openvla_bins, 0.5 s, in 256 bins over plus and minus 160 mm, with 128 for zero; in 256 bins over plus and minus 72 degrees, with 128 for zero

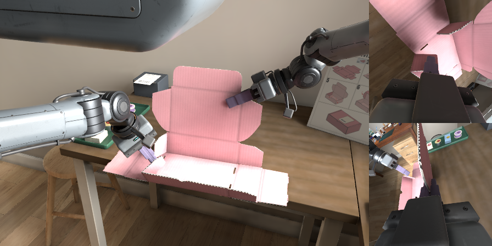R 134 -60 915, -86 35 38, 30 -26 92, 7. L -90 92 869, 36 62 69, 77 -62 15, 0. Base. Camera 1289, -1 -88 -48

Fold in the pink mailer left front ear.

128 128 128 128 128 128 1 69 124 126 135 100 96 109 128 128 128
